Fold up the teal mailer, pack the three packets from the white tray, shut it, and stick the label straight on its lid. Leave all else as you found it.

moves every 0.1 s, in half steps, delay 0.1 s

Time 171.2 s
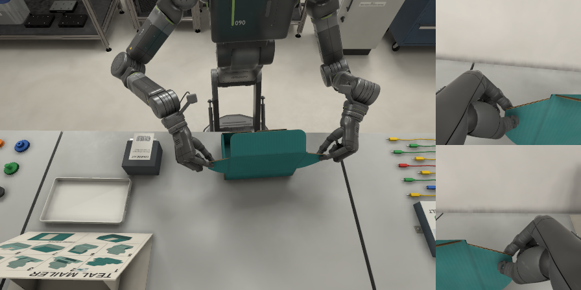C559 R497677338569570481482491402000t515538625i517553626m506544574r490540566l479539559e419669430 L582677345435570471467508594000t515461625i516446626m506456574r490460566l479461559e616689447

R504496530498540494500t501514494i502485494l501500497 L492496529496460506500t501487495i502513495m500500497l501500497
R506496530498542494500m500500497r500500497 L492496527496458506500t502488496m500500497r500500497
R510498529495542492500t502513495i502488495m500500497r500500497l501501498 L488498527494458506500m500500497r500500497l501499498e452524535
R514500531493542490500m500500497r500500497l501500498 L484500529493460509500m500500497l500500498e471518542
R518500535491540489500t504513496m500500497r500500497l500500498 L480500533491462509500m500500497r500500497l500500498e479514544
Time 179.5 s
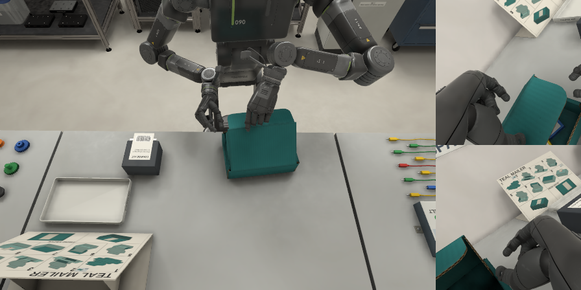C559 R498691380555533424431467436007t515531625i516562626m506543569r490540562l478540556e421681474 L530673374494599488543514589036t515488625i515419625m506456574r490459566l478461559e622645407

R471488452508462552500r500500502l500500502e410412420
R484494439516464551500m500500502r500500502e433418406 L502500500
R493498430522466553500m500500502r500500502l500500501e451422395 L504506506498498500500
R495500426524466555500m500500502r500500502 L505512510496498502500
R495500426526466554500m500500502 L503516514494498502500
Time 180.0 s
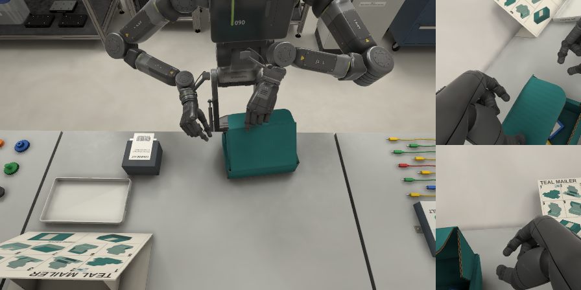C559 R492691368555565447474454415006t515532625i516562626m506543572r490540565l478539559e405661451 L530674375494599487543514589036t515488624i515419625m506456574r490459566l478461559e622646407

R497500426526466552500m500500502r500500501 L503516514494498504500t501500501
R501500430521462551500m500501502 L505518514494498502500
R505502431517458549500 L505518514492498503500
R512506437513452545500 L505516514492498503500
R518508445511446537500 L503516514494500502500t500501500
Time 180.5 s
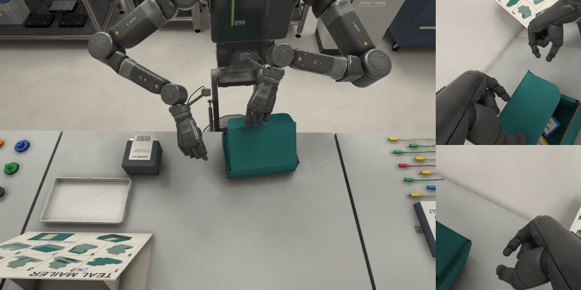C559 R490694350532592476521469407006t515532625i515562626m507544574r490540566l478539560e407647428 L530678377492598481541520589036t516488624i515418625m506456574r490459566l478461559e623651410

R523510454506440530500 L503516514494500502500t499501500
R525510460502438524500 L503518514494498502500
R526512466499438520500e538458435 L505518514494498502500e507512510
R526510468497440516500 L505516514494498502500
R532512470497440516500 L505510510t499501500
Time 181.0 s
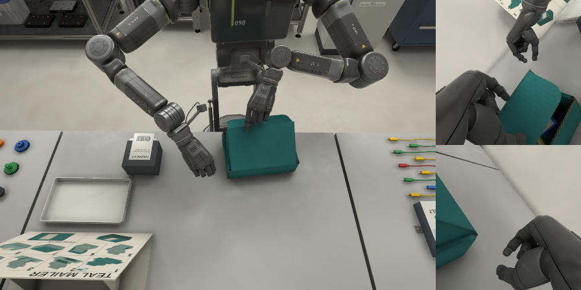C559 R495698340517598491569482430006t515532625i515562626m506544575r490540566l478539560e415637411 L530682380490597476540526588037t516488624i515417625m506456574r490459566l478461559e624654412

R542516473497436514500 L502506506
R565518484495438510500 Li499502501
R584520496490442507500
R597522507488450505500
R597522513488458501500 Lt500494500i501507500m500500499
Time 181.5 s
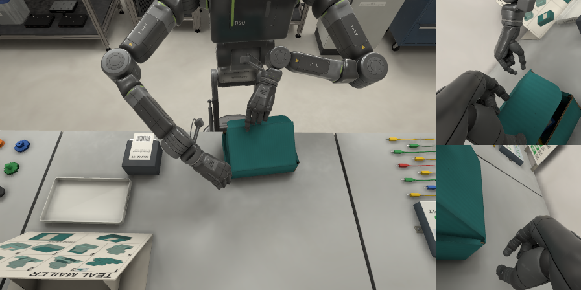C559 R509703335511599494596487474006t515532625i515562626m506544575r490540566l478539560e433644399 L530683381490596475539527588038t515489624i514417626m506456574r490459566l478461559e624655413

R579518517490470499500e555518476 Lt500492499i501508499m500500498r500500498l501500498
R556514520494480498500 Lm500500497
R532508524496490500500 Lt500494499i501508499r500500497l500500498
R520508531 Lt500494500i501508499m500500498l500499498
R510506523 Lm500500498r500500498
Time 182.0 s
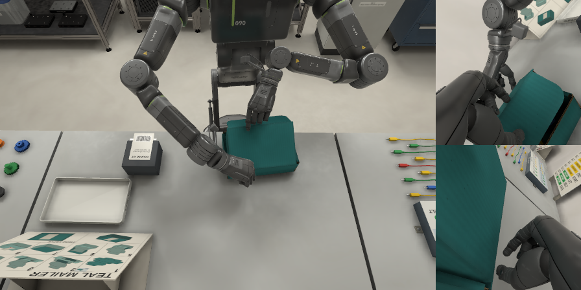C559 R525707339513599491599487494006t515532625i515562626m506544575r490540566l478539560e441647396 L531683381490596475539527588027t516482624i515422625m506456571r490459563l479461557e624655413

Lt500495500i501507500m500500497r500499498l500499498
Li500506500m500500497r500500497l500500498
Rt501500500 Li500504500m500500497r500499498l500500498
R502498504 Lt499499500m500500499
Lt499500500i500502500m500500501l500500501
Li500501500m500500502r500500501
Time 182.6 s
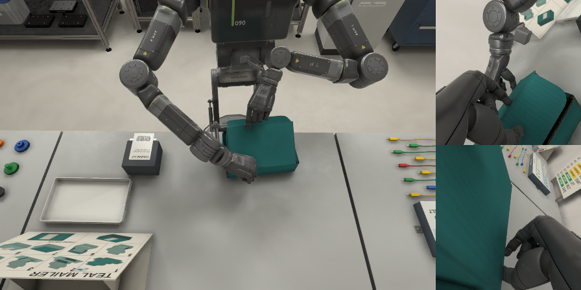C559 R526708341513599490599486494006t514532625i515562626m506544575r490540566l478539560e440647396 L530683381490596476539527588021t516478624i515427625m506456568r490458560l478460555e624655413

R500498502 Lt499501500m500500502r500501502l501500502
Rt501502500i500497500 Lm500500502r500501503
Rt501505500i501494500 L504504502492500505500i500500499m500500502l500501502
Rt501505500i501494500 L506508504483500509500m500500502
Rt501505500i501493500 L506512506477500512500i500501500m500500502r499500501
Rt500505500i500494500 L506514506475498512500t499509501i500492501l500500501
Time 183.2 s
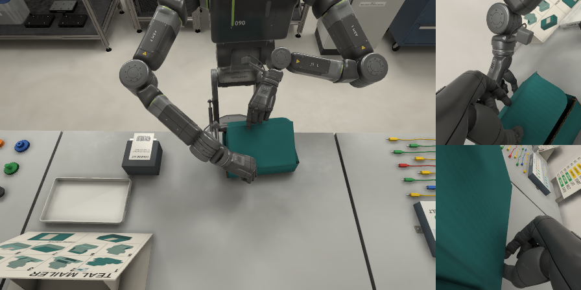C559 R525708341513599490599486494000t515536625i516556626m506544575r490540566l478539560e440647396 L531684381485593467538536585022t516478624i515427625m506456571r490459563l478461557e626658416

Rt500505500i500495499 L506516500477498510500t499503501i500497501m500500503r500500502l500500502
Rt500505500 L506518496478500507500t499509500i500493500r500500502
Rt501508497i501491497m500500499 L505520488482500507500t498508500r500500502
Rt503521491i504478490m500500497r500500498l501500498 L507524483484500507500t498508499i500496500l501500501
Rt505533483i507466481r500500497l501500497 L505526490488500505500e509510517
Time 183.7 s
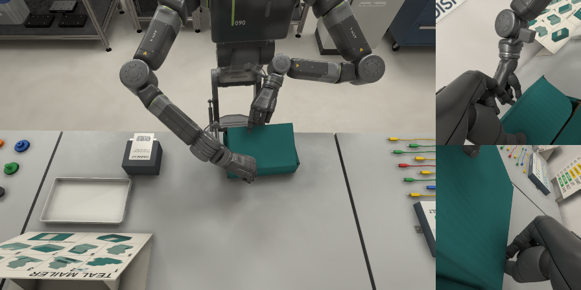C559 R526708341513599490599486494000t514541624i517550625m507544573r490540565l479539559e440647396 L532688378479585452534552579039t516491625i515419625m506456574r490459566l478461559e630664423

Rt507537478i509462475m500500497r500500497 L504526502490500503500
Rm500500497r500500497l501500497 L501526510490500505500t498498500
Rt509532482i507467479m500500497r500500497 L501526510490500505500t498497500
Rt508508498i501494497m500500497r500500497l500500498 L501520508492500503500t499496500
Rt509514494i502491494m500500497r500501497l500500498 Lt499495500
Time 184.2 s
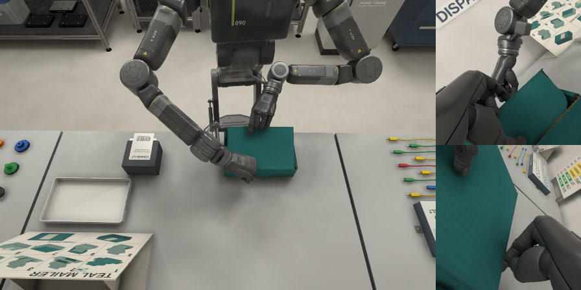C559 R526708341513599490599486494000t509554618i520534618m506545569r490540560l479539555e440647396 L532694379477581447532558575040t514492624i515418625m506456574r490459566l479461560e631668428

Rt508511497i501494497m500500497l500501498 L500502502
Rt508503500i500501501m500499498r500501499l500501499 Lt500495501
Rt507497503i499506503m500499499r500501501l500501501 Lt500495501
Rt506490505i497513505m500498502r500500503l500500503 Lt500495501
Rt506491504m500499504r500499505l500499504 Lt501495500i500502500
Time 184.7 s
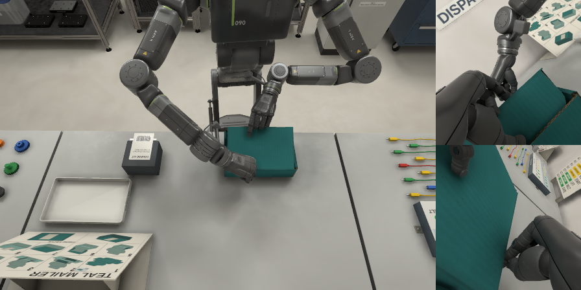C559 R526708341513599490599486494000t508550621i519540622m506544568r490541560l479540555e440647396 L532695380477581446532559574038t514490625i515417625m506456574r490459566l479461560e631668428

Rm500499505l500499504 Lt501495500
Rr500500503
Rm500500503r500500502 Lt501495500
Rl501500501 Li500503500
Lt501495499
Rr500500501l500500501
Lt501495499
Li501504500
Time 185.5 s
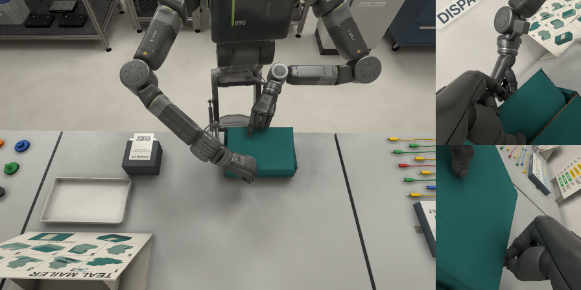C559 R526708341513599490599486494000t507549622i518542622m506544574r491540566l478539560e440647396 L532695379477581446532559574036t516488624i515418625m506456574r490459566l479461560e631668428

hold
hold
Rm500500501
hold
Lt499496500
hold
Li500504499
hold
Li500504500
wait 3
Lt499496501
Li501504500
hold
Lt499496500
L500500500504502498500i500504500
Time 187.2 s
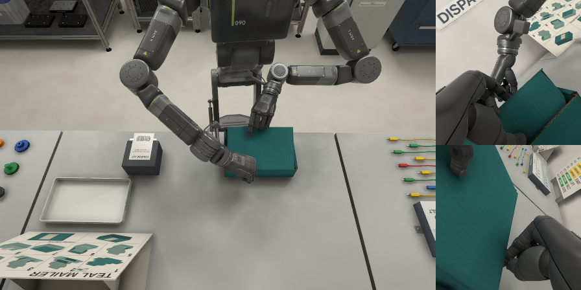C559 R526708341513599490599486494000t507549622i518542622m506544574r491540566l478539560e440647396 L532695379477581446532559574036t515488625i515418625m506456574r490459566l479461560e631668428

L502500500516506493500t499496499
L506500500525510488500
L506500500529512484500
L506504500531512484500t498498499
L506506500531510484500t499501500
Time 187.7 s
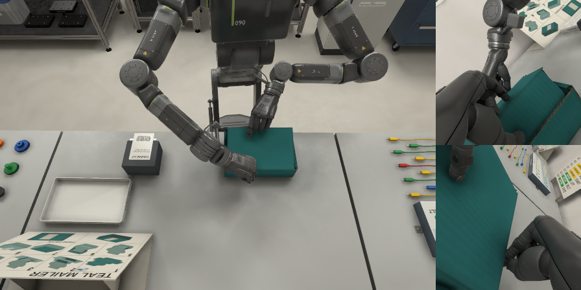C559 R526708341513599490599486494000t507549622i518542622m506544574r491540566l478539560e440647396 L533695380482591464543540581032t514484624i515419625m506456574r490459566l479461560e632660422

L504504500531508484500t500503500e493450460
L502504502533504482500t501504500
L500506502533500482500
L498506504533500482500i500502500
L496506502531500482500
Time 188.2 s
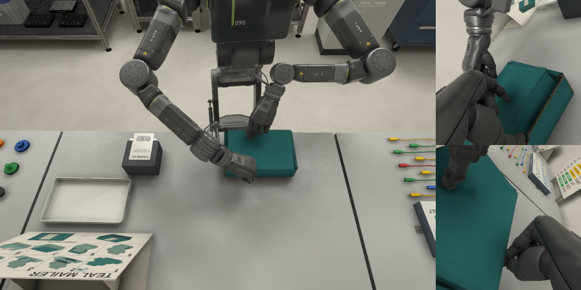C559 R526708341513599490599486494000t507549622i518542622m506544574r491540566l478539560e440647396 L534697380495599491549511587036t515488624i515419625m506456574r490459566l479461560e628650413

L496508502531500482500
R490494497500504498500 L498512502529500484500
R463484484500516498500 L498512502521500489500
R432472477502530494500 L498512502514500493500
R400462479505542486500 Li500501500
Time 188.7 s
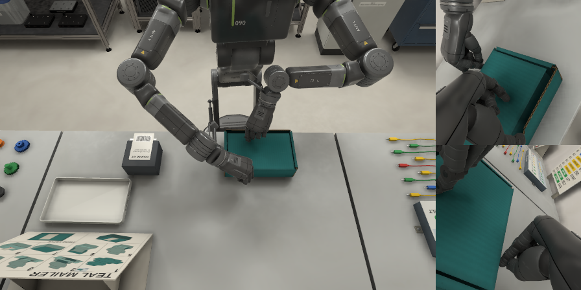C559 R519705338514598489598485484000t507549622i518542622m506544574r491540566l478539560e435646399 L534700381506599511549488586036t515488624i515419625m506456574r490459566l479461560e622647408

R385460490504548476500e402484563 L506492504500504500500
R386462498500554472500 L522466504488516507500
R402466505494556472500 L536446498483524511500i500499500e564464526
R433472511493546478500 L543450487487526509500
R459480511491536485500 L541466481492522507500
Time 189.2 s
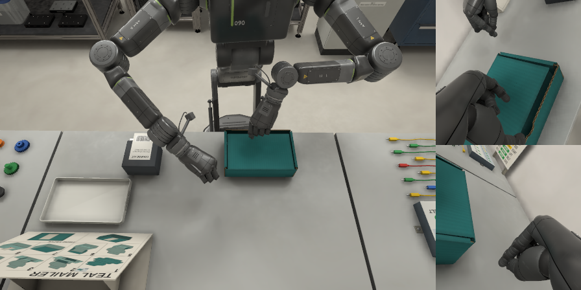C559 R494697337528594479577465446000t507549622i518542622m506544574r491540566l478539560e413641416 L539692380503600503560496580036t515488624i515419625m506456574r490459566l479461560e631641411

R468484508491530489500 L539476477494522504500i500499500
R474486508493524490500 L548478465496528504500
L567480447500538502500
L583480430500544500500
L593478421500548500500
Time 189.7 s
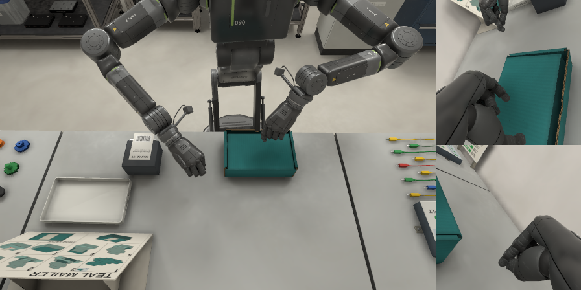C559 R489694338530591470565458436000t507549622i518542622m506544574r491540566l478539560e408639421 L553688369501600500580499560036t515488624i515418625m506456574r490459566l479461560e642633418

R502498500500500500500t508494503 L587480428498546502500
L572482439498540502500
L549486461500530502500
L523492482500516500500
hold
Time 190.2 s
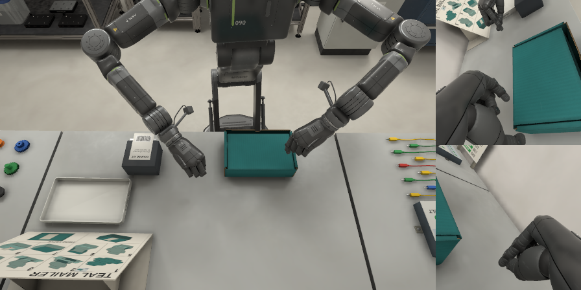C559 R490694338530591471565458436000t507548622i518542622m506544574r491540566l478539560e408638421 L568684355500600500594500535036t515488624i515418625m506456574r490459566l479461560e643631419

L500498504
hold
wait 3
L502498504
hold
hold
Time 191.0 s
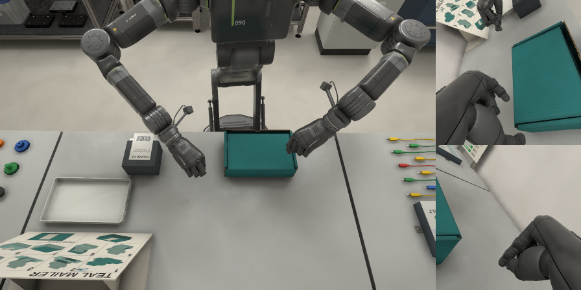C559 R489694338530591471565458436000t507549622i518542623m506544574r491540566l478539560e408638421 L568684356500600500594500535036t515488624i515418625m506456574r490459566l479461560e643631419

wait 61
Rt507493503i499508503
Rt506484505i497523506m499500510
Rt505467505i500542506m498508529
Rt505455504i503552503m499536546
Rt504458498i506541497m500558538
Rt503469496i506525496m501551519
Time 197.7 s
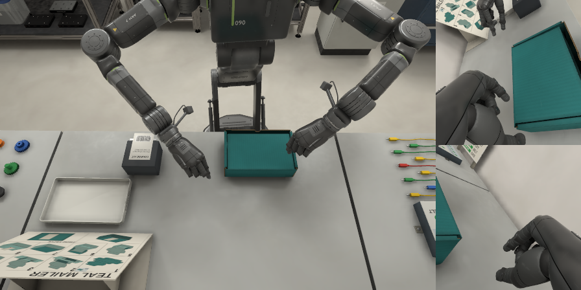C559 R489694338530591471565458436050t512511627i519587629m504564617r491540566l478539560e408638421 L568684356500600500594500535036t515488624i515418625m506456574r490459566l479461560e643631419

Ri504512496m502528502
Ri502505498m501510499
hold
Ri500500501 Lt503498501i500497500m500500501
Lt528484500i501484499m499499515r500501504
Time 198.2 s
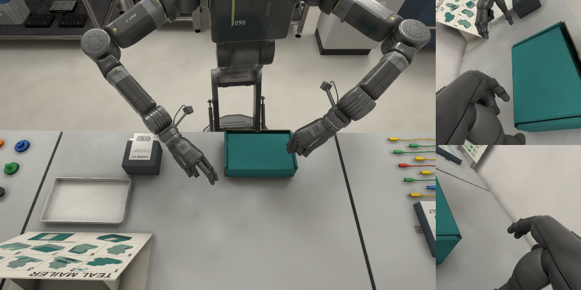C559 R489694338530591471565458436096t515488623i524606624m506606625r491540566l478539560e408638421 L568684356500600500594500535036t515488624i515418625m506456574r490459566l479461560e643631419

Ri500501500 Lt550461488i505465492m498476543r499496528l500501511
Ri500501500 Lt549440470i507454481m497424545r495458553l493482538
Lt521432456i509458475m499395509r493405532l482442540
Lt491444461i508475482m500419482r494403499l480419511
Lt483467476i505489490l485440489
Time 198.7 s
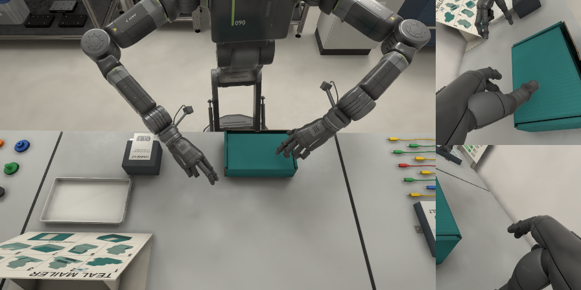C559 R489694338530591471565458436096t515488623i524606624m506606625r491540566l478539560e408638421 L568684356500600500594500535039t573418589i523363604m504366618r484391620l466424605e643631419

Lt492490494i501501501m501496497r500489492l497478488
Lt498506505i494521518m500517512r500508506l500494494
Lt495521513i491549526m499570519r502546519l502514509
Lt484533512i492575519m501598485r505585498l510555510
Lt471542503i497566507m502579456r507585461l517576484
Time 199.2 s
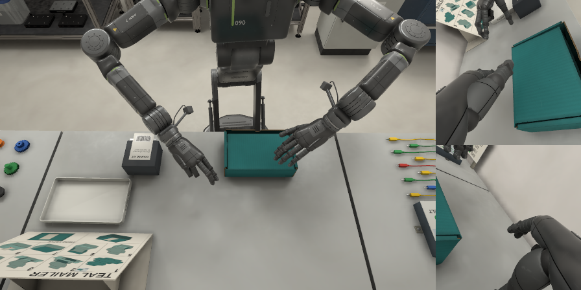C559 R489694338530591471565458436096t515488623i524606624m506606625r491540566l478539560e408638421 L568684356500600500594500535000t555411585i518395624m503399625r484391618l460392597e643631419

Lt471536494i500538498m503535457r505549447l514557460
Lt481524493i501514498l511522464
Lt489512497i500504499m500502493
Lt496505498i500505499m500500496r500500497l501500495
R491496517496504496500t500510501i500495501m500495500 Lt497502499i500504499l500499496
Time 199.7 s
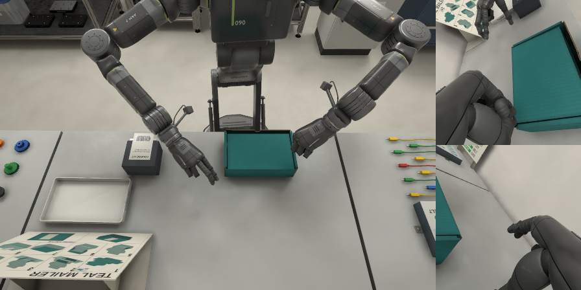C559 R489694338530591471565458436096t515488623i524606624m506606625r491540566l478539560e408638421 L568684356500600500594500535000t523454582i517448626m506457576r490460567l478462563e643631419

R471496544491508491500t500516501i500490501m500490500
R456496563487512487500t500515501i500488501m500488500
R458494563487510487500t500513500i500488500m500488500 Li500501500
R467494552489508489500t500514500i500489500m500488500
R473494544489508489500t500514500i500489500m500488500
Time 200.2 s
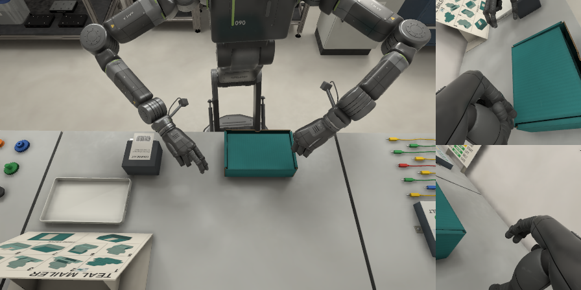C559 R482693348535585461556448436068t515507624i524590626m506591625r491540566l478539560e400644439 L568684356500600500594500535000t521455581i517452625m506457575r490460566l478461560e643631419

R473498542491508491500t500513500i500489500m500488500 L502500500
R471498544491508491500t500509500i500489500m500488500
R469498544491508491500t500502500i500489500m500489500
R469498544491508491500t500501500i500494500m500495500
R469498542489508491500t500501500
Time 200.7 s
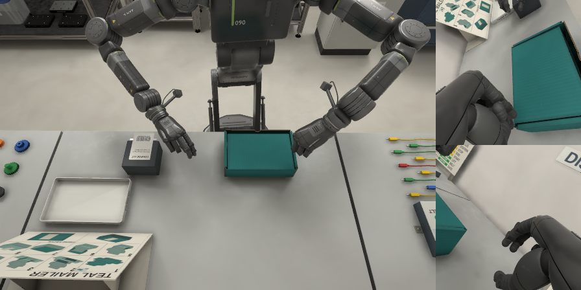C559 R474692358539579452547438437036t515522624i524572626m506572625r491540566l478539560e398650457 L568684356500600500594500535000t521455581i517452625m506457575r490460566l478461560e643631419

R463500549489510489500t501516496i499493498m500493497r500500498l500500498e508524588
R452504557487512487500t500501500i500498500m500498500r499500500l501500500
R443508568485514485500t501510498i499493499m500494499r500500499l501500499
R433512577483516483500t499493502i500503501m500502502r500500501l500500501
R421516582481518479500m500502501
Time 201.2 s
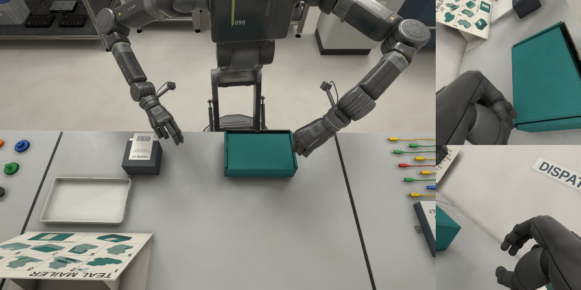C559 R463693371542568440533427441021t516531623i523566625m506567624r490540565l479539559e402654483 L568684356500600500594500535000t521455581i517452625m506457575r490460566l478461560e643631419

R414520586479518479500
R412524584479518479500
R414526584478518477500
R417524578480518477500
R430524557483516481500
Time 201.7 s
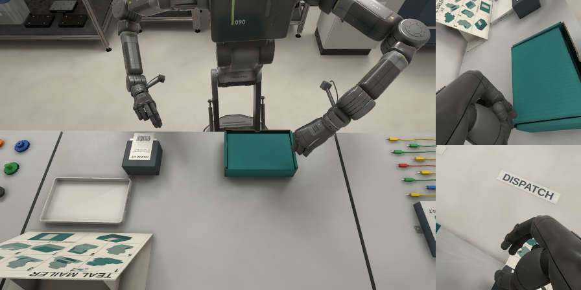C559 R441697392542548423511413451031t515524625i523570626m506570626r490540566l478539560e411655505 L568684356500600500594500535000t521455581i517452625m506457575r490460566l478461560e643631419

R448524530487512487500
R471526490491508491500
R487526463
R497518462
hold
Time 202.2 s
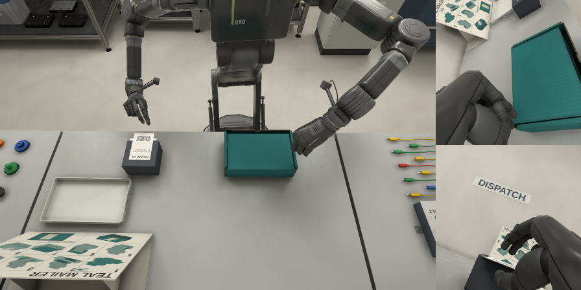C559 R431703393540538416499409459031t515524625i523570626m506570626r490540566l478539560e414662502 L568684356500600500594500535000t521455581i517452625m506457575r490460566l478461560e643631419

hold
hold
hold
R501498486t500505500i500495500m500495500
R500498470t501512498i500494499m500495499r500500499l501500499
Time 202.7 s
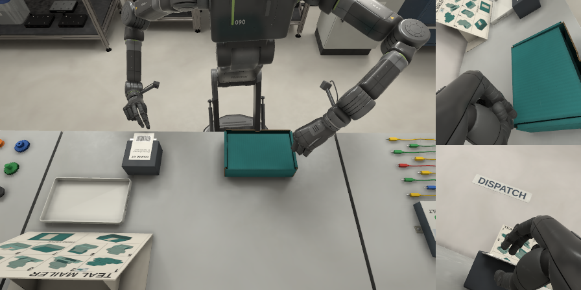C559 R431704392540538417499409458031t515524625i523570626m506570626r490540566l478539560e414663501 L568684356500600500594500535000t521455581i517452625m506457575r490460566l478461560e643631419

R499498462t500503500i500497500m500498500r499500500l501500500
R499500462t501506499i500496499m500497499
R502498464t502515495i499492498m500491497r500500498l500500498
R502498466t500498500i501500500m500499500r500500501l500500501
R500498478502500502500i501503501r500500501l500500501
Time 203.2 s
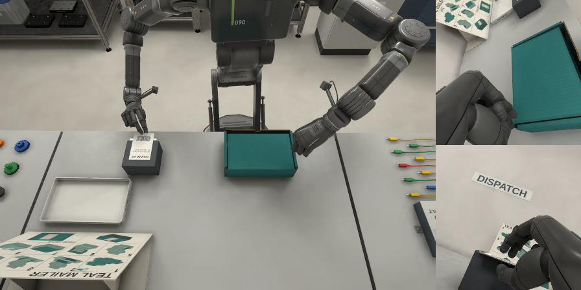C559 R431704383540538417499409458006t516539622i523560624m506560623r490540565l479539558e413666494 L568684356500600500594500535000t521455581i517452625m506457575r490460566l478461560e643631419

R501498492
hold
hold
Rt500505500i500495500m500495500
Rt500505500
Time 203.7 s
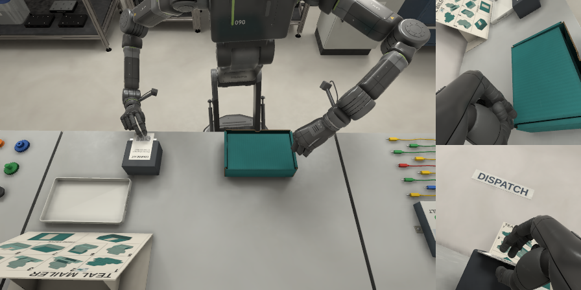C559 R431704381540539417500409457020t515529624i524565625m506564625r490540566l479539560e413666494 L568684356500600500594500535000t521455581i517452625m506457575r490460566l478461560e643631419

Ri500495500m500495500
Rt500503500i500495500m500495500
Rt500503500i500495500m500495500
Rt500503500i500494500m500495500
Rt500503500i500494500m500495500
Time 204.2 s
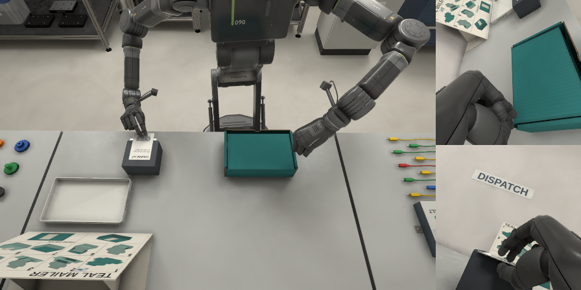C559 R431704381540539417500409457005t515536624i524556626m506556625r490540566l479539560e413666494 L568684356500600500594500535000t521455581i517452625m506457575r490460566l478461560e643631419

Rt500503501m501500500
Rt500502500m500501499
Rt500504499i499497499m500496498r500500499l500500499
Rt501509496i498495497m499493497r500500497l500500497
Rt501513495i498493497m499491497l501500497
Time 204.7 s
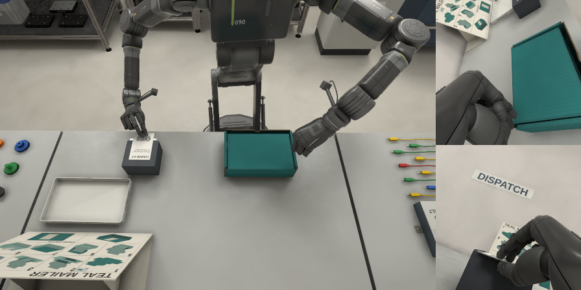C559 R431704381540539417500409458000t515537624i524551626m506555625r490540566l478539559e413666494 L568684356500600500594500535000t521455581i517452625m506457575r490460566l478461560e643631419

Rr500500497e492496495
Rr500500497l501501498e477480486
Rl501501498e466468474
Rr500500497l500500498e462460469
Rl500500498e463462464
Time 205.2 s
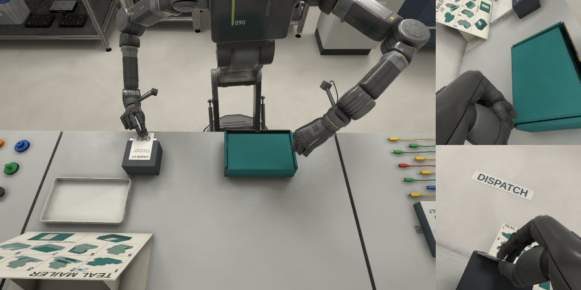C559 R431703381540538417500409458000t515539624i524550625m506553625r490540561l479540555e408661490 L568684356500600500594500535000t521455581i517452625m506457575r490460566l478461560e643631419

Rr500501497l500500498e463460460
Rl500501498e465460456
Re469462452
Rm500493496r500501498l500501498e473464452
Re477466449
